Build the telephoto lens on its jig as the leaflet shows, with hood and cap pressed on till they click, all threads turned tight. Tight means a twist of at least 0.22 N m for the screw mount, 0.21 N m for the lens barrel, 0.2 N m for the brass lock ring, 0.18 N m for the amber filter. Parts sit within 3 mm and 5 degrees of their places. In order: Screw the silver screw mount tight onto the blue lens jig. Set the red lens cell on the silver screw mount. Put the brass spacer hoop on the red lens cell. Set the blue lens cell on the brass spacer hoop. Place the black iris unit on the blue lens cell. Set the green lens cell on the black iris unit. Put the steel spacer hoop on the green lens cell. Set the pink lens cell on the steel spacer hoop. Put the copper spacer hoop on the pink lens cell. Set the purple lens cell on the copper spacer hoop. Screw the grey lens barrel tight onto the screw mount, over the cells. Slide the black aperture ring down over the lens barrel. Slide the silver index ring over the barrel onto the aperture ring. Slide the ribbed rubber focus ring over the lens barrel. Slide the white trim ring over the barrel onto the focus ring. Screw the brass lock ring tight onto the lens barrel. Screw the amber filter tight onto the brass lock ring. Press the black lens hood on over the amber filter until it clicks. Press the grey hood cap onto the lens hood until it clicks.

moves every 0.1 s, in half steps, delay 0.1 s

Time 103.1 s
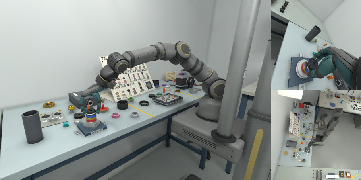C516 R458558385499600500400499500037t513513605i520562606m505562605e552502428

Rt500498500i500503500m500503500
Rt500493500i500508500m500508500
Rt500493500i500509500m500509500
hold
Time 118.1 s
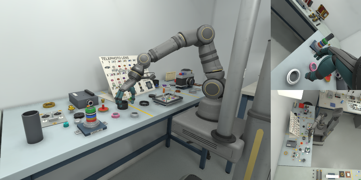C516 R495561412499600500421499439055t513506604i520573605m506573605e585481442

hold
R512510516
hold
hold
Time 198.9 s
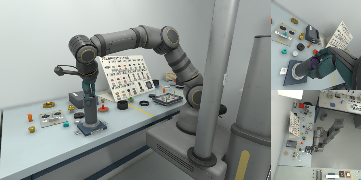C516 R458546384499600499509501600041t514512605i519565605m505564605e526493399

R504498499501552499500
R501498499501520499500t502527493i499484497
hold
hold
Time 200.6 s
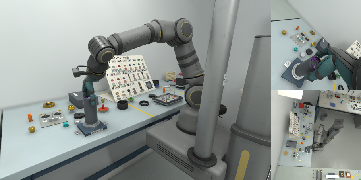C516 R458546384500600499435501576060t513503605i520575606m505576606e545482403

R501498501500378503500t500501500
R497498503500388503500
R496496504498396504500
R494494505498398504500
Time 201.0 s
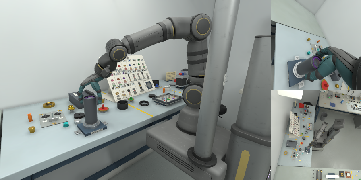C516 R459547384502600500401502514059t513504605i520575606m505575605e559478400

R496494504498396504500
R497496503500388503500
R497496500499378501500e437522582
R499496501499370501500
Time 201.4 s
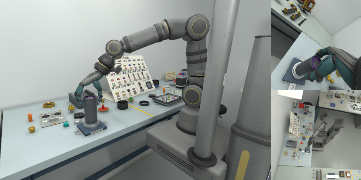C516 R459546384501600501414501449059t513504605i520575606m505575605e553479407

R500496503499366501500
R500498503499364501500
R500500503499364501500
R500502503499364501500
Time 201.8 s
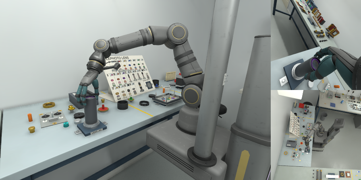C516 R459546384500600501464500407059t513504605i520575606m505575605e542486420

R501502504500366500500
R501502504500392500500
R501502504501434499500
R503500503
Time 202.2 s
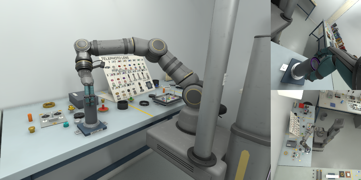C516 R458546384499600499538500407059t513504605i520575606m505575605e523501423

hold
hold
hold
Rt500502500i500498500m500497500
Rt500504500i500496500m500495500
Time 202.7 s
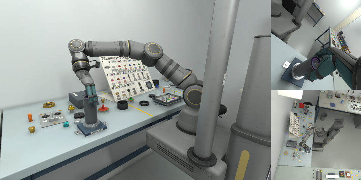C516 R458546384500600500549500413059t513504605i520575606m505575605e520504421

hold
Rt500504500i500496500m500495500
Rt500504500i500496500m500495500
Ri500496500m500495500
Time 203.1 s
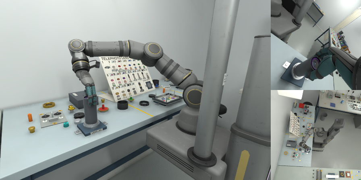C516 R458546384500600500549500413051t513507605i520571606m505570605e520504421

Rt500504500i500496500m500495500
Rt500499500i500495500m500499500
Ri500495500
Rt500507499i500497499m500496498
Rt501522496i499490498m500488497
Rt502535490i498483496m500483494
R501498501500510500500t503537489i498481496m500481494
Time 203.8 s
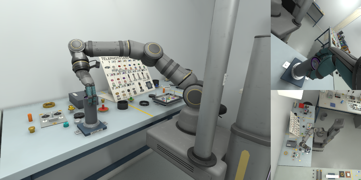C516 R458546384500600500549500413042t513511604i520566605m505565605e520504421

R501496501500548500500t503537488i498479495m500480493
R501496501500590500500t503533490i498481496m500481494
R501498501499620501500t503527493i498486497m499485496
R503498503497634500500t503529493i497485497m499484496
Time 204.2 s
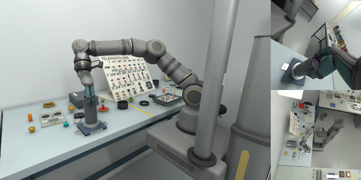C516 R458546384500600501521501402040t512512604i521564605m506564605e529496424

R503498503497638500500t504533490i497483496m499483494
R503498503499638499500t505537488i497481495m500481493
R503500503500638500500t505538487m500480493
R503500503500636500500
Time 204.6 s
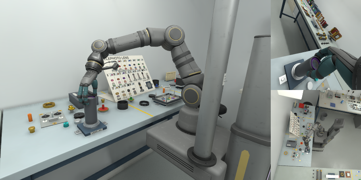C516 R458546384500600500455500411040t512512604i521564605m505564605e544485419

R503498503500628503500m499480493
R503498503499618501500
R504500502500610500500
R504500502500604500500
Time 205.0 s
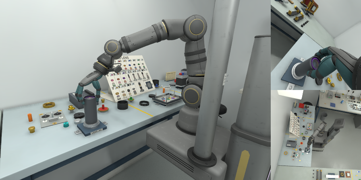C516 R458546384501600500406501465040t512512604i521564605m505564605e557478403

R504500502500604500500
R503498500501612501500
R503498500501624501500t505536488i497478495
R501498501503632503500
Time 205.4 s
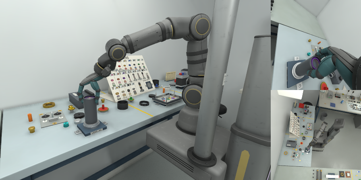C516 R458547384502600499403502524040t513513604i521566605m504565605e557478401

R501498501503638503500
R500498500503638503500
R501498501503638500500
R503498500503622500500
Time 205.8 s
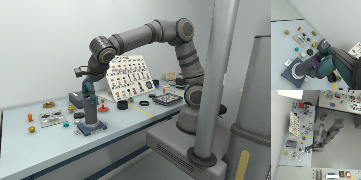C516 R458546384500600499447501585040t514513604i521565605m504564605e541483403

R503498500501602499500
R504498499501586499500
R504498499501576499500
R504498499501556499500t511537487i497480494
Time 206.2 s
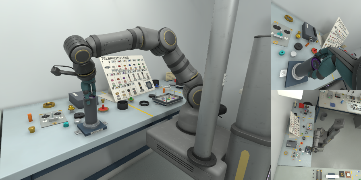C516 R458547384500600500507500600040t508512604i521564605m505565605e527492399

R506498500500534500500
Rt518537488m498477492
Rt520537487i495482495
R506498497499504499500
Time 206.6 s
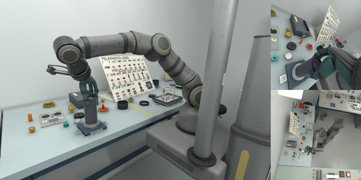C516 R458547385500600500530500595038t503513603i523562605m505565606e522497397

Rt520538487i495481495m500479492
hold
Rt514524495i496488497m500487496
Rt502504500i499498500m499497500
Rt499499500i500501500m499500500
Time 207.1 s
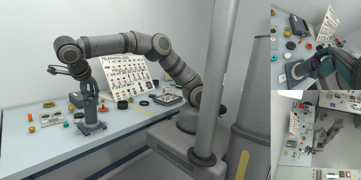C516 R458547384500600500530500595040t505513604i523564605m506565606e522497396

Rt499498500i500501500m499501500
Rt500498500i500501500m499501500
Rt501498500i500502500m499502500
R501498501t503494500i499506500m500506500
Rt505490500i499512499m500512499
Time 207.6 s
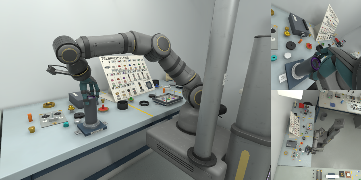C516 R458547384500600500531500595045t504510604i523567606m505568606e522497396

Rt506487500i497517499m501515499
Rt505490500i498511499
Rt504494500i498505500m500504499
hold
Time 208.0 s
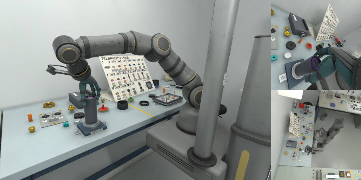C516 R458546384500600500531500595073t511497604i521583605m505583605e522497396

R501494501500494500500m500499500
R501480501500480500500i500499500
R501464501500466500500
R503456503500456500500
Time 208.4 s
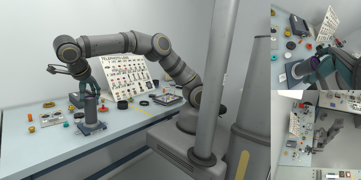C516 R458545384500600500528500596074t512496604i520583605m505582605e522496396

R503452519500454503500
R510454559500452508500
R515456600499452511500
R521458627499452514500
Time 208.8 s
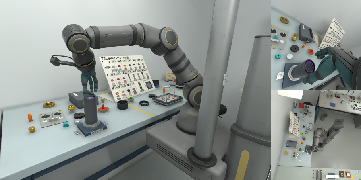C516 R459538387499600500502500600074t512496604i520582605m505582605e530490399

R519460634499454514500
R515464632498454513500
R510466626497452511500
R504470621498450510500
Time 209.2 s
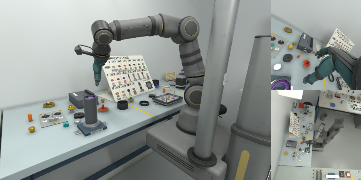C516 R461532408491600497475501597074t512496604i520582605m505582605e551480403

R500474616498450507500
R499480609500450506500
R501486602498452504500
R504492594498452504500
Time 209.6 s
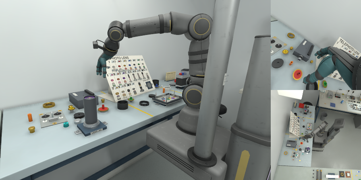C516 R461527429489599492446501584074t512496604i520582605m505582605e561478401

R507498585498454504500
R516506577498456504500
R525512569498458504500
R538520560497460506500
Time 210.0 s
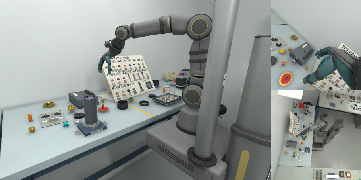C516 R463527442489599487426501567074t512496604i520582605m505582605e562478403

R549526550494464505500
R562532544490466507500
R572538537487470506500
R581544532484472509500
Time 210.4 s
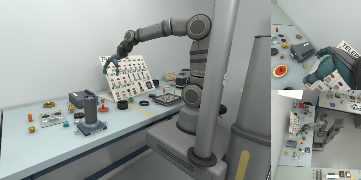C516 R471532450490598481414501551074t512496604i520582605m505582605e564478403

R587548524480472510500
R591550520478474512500
R594554514475474512500
R594558512474476510500
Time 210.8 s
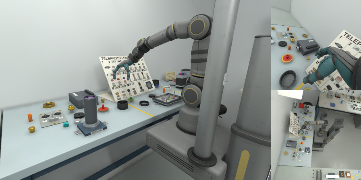C516 R484539454488595470408500538074t512496604i520582605m505582605e566477404

R593562510470474508500
R587564507469474507500
R582564504467472508500
R576566501466472507500
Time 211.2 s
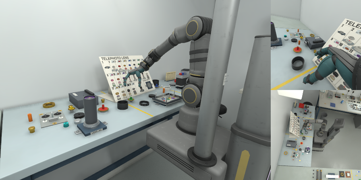C516 R501550455489587452403500523074t512496604i520582605m505582605e563478412

R569566499466470504500
R564568499464470503500e476534595
R552560498469472501500
R534540499
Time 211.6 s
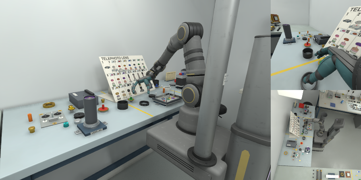C516 R512559454495577436400500508074t512496604i520582605m505582605e559482422

R516518499490490501500
hold
hold
hold
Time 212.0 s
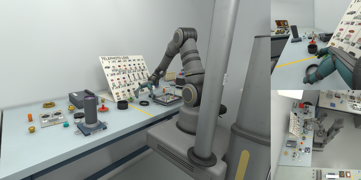C516 R516564453500570429400500500074t512496604i520582605m505582605e558485430

hold
hold
R499502501
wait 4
Ri499501500m500497500
Rt500498500i497503500m499484496
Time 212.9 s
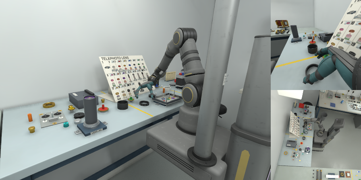C516 R516565454500570429400500500074t512496604i520582605m505582605e558485430

Rt501496500i495505500m499464482
Rt501494499i494505499m500461466
Ri495503499m501472466
Ri497501499
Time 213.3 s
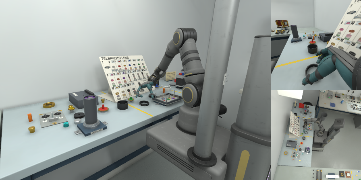C516 R516565454500570429400500500064t513492604i516588605m504548589e558485430

Rt500499500
Rm500499494
hold
hold
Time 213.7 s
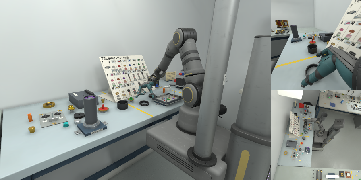C516 R516565454500571429400500500059t513489603i513585605m505537565e558485430

R501518501t500502500i500499500
R501536501t500504501i500497500
R501546501t500506501
R501544501t500508502i500499500m500500499
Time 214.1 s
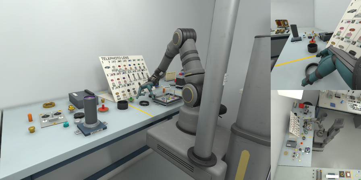C516 R516567454500571429400500500055t513491604i513582606m505536563e558486431

R500534500t500518503i500488502m500500498
R500524500t500503500i500502499m500500499
Rt500513501i500493501m500500499
Rt501523498i501481499m500500497
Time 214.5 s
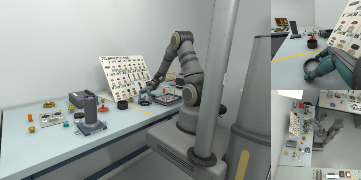C516 R516574454500570429400500500040t513503606i513574608m505537561e556488435

Rt501531496i502472497
Rt500525497i501478498
Rt500519498i501483499m500500497
Rt499512499i500490499
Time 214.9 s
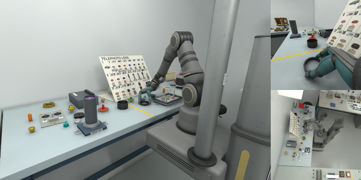C516 R516574454500570429400500500034t514508606i513571608m505537557e556488435

Rt499508500i500494500m500500497
Rt499507500i500494500m500500497
R500490500t499507499i500491499
R500466500m500500498
R500436500500498500500i500492500m500501498
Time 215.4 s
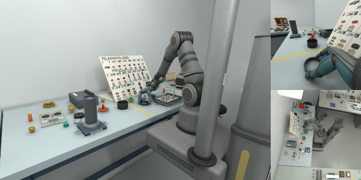C516 R516572454500570429400500500035t513507605i513572607m505537554e557488434

R499410499t500510499i501491499
R493392493500496500500
R484378482500494500500i501490499
R469378466500494500500t501512499i501488499
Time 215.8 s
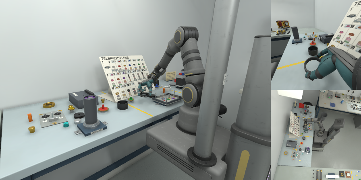C516 R515556453501571430400500498035t513507605i513572606m505538553e560483425

R454386447500494500500t501513499
R440406428500494500500i500488499
R428428414497492500500
R418454404497492500500
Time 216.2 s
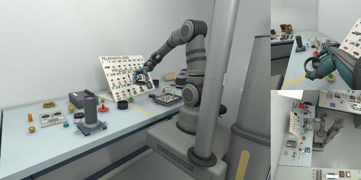C516 R506539442504571430400500494035t513507605i513572606m505538553e562479413

R413474398
R412488394499494501500
R412494394500494500500
R412498394500494500500
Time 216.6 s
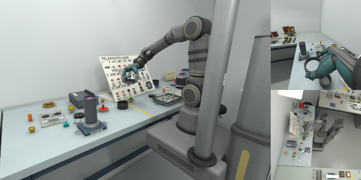C516 R493536427507571430400500491035t513507605i513572606m505538553e563478408

R410498395500494500500
R410500395499494501500
R410500395
R410500395500496503500
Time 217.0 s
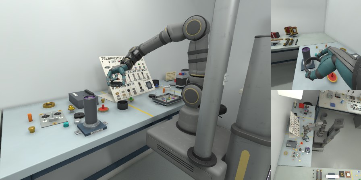C516 R479536409510571430401501487035t513507605i513572606m505538553e561478406

R412500397500496503500
R417500403501494501500
R423500413
R441498435499496501500
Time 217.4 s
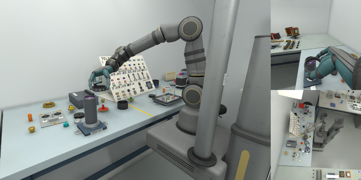C516 R463536390512571431401501483035t513507605i513572606m505538553e554479409

R465498462
R485498487499500501500
R496500498
hold
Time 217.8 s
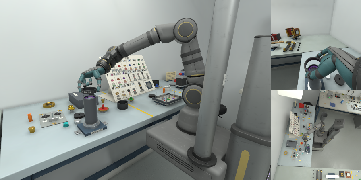C516 R458536385513571430402500482035t513507605i513572606m505538553e551480410

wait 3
R501498504
hold
hold
R503510503501500499500
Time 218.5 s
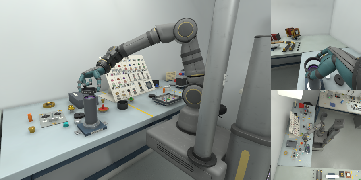C516 R458536385512571430402500483035t513507605i513572606m505538553e551480410

R503522500502500496500
R503528500
R503526500
R501524501
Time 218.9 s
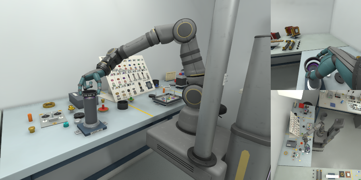C516 R458540385514571431402502483035t513507605i513572606m505538553e550481410

R501522501
R501516501
hold
hold
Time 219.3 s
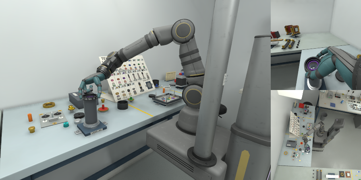C516 R458543385514571431402502483035t513508605i513572606m505538553e549481411

hold
R501526501
R501552501
R500574503
R501582501
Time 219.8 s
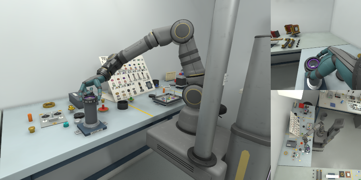C516 R459546385514571431402502483035t513508605i513572606m505538552e548482412

R503586500
R503582500
R503566500
R503546500
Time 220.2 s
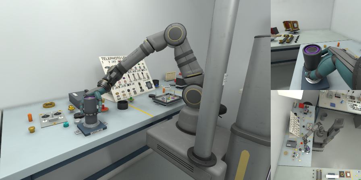C516 R458561385514571431402502482035t514508605i513572606m505538552e541486417

R503528500
R501518501
hold
hold
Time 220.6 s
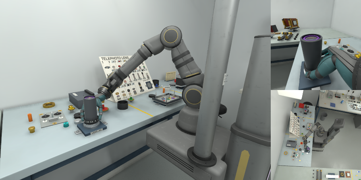C516 R458566385514571431402502482035t514508605i513572606m505538552e540487418

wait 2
Rt499506500i500493500
Rt499500500i500499500
Rt500499500i500501500
Rt500498500i500502500
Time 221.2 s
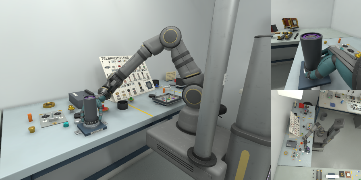C516 R458567385514571431402502482036t514507605i513573606m505538552e539487418

Rt500498500i500502500
Rt500497500i500502500
Rt500493500i500506500m500499504
Rt499493500m500499505
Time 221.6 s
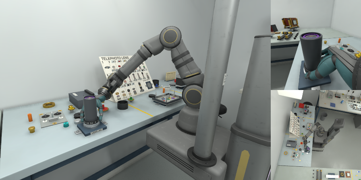C516 R458567385514571431402502483040t514504605i513576606m505538552e539487418

Rm500499509
Rm500501508
R500494508m500500507
R496486522m500501507
